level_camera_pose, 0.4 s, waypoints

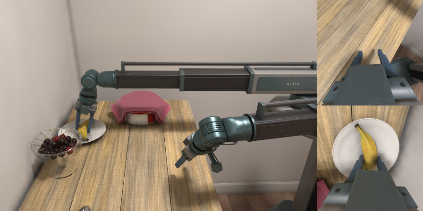R -327 613 967, -26 97 0, -97 -26 -3, 39. L 87 578 713, -23 82 52, 77 -17 61, 48. Camera 1499, 0 46 89, 100 0 0
R418653492474597500403474497039 L522645428477582552577483561048

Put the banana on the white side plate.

R418653492474597501404474497060 L522644428477582552576482562048
